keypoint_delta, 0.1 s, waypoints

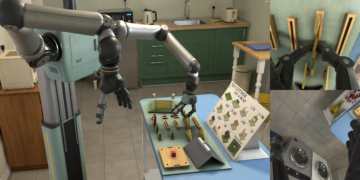R -92 480 948, 0 100 0, 57 0 82, 126, tips 0 -75 145, 23 74 147, 0 74 147, -23 74 147. L 292 849 1593, -11 99 -2, 99 11 12, 0, tips 0 10 145, 23 -101 131, 0 -8 146, -23 -97 134. Base. Camera 1722, -1 39 92, 100 3 0

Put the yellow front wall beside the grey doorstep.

R500500500500500501500499501 L501500499494499501503500503t500489494i500504503m500517491r500503502 B500500500
